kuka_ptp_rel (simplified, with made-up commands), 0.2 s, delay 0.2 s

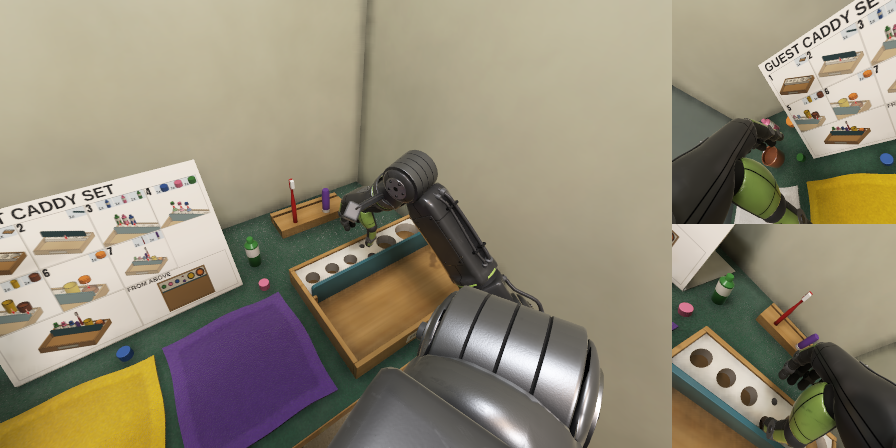R joints -11 44 43 128 45 -98 9, 336 -485 136, 0 -9 -100, 97 -25 2, 50, tips 15 14 125, 21 79 126, 4 80 126, -12 79 121, -28 82 109. L joints 58 2 -24 97 11 -115 26, 557 90 238, 0 0 -100, -100 0 0, 96, tips 15 12 123, 21 -106 124, 4 -106 125, -13 -107 122, -28 -104 102. Torso joints 394. Base. Head -52 40. Camera 74 -69 572, 47 -60 -64, -79 -62 0

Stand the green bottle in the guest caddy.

R: PTP_REL {A1 6.63, A2 2.28, A3 -9.12, A4 -2.40, A5 -0.81, A6 0.81, A7 4.06}
L: PTP_REL {A1 -0.01, A2 0.00, A3 0.00, A4 0.06, A5 -0.01, A6 -0.04, A7 0.01}
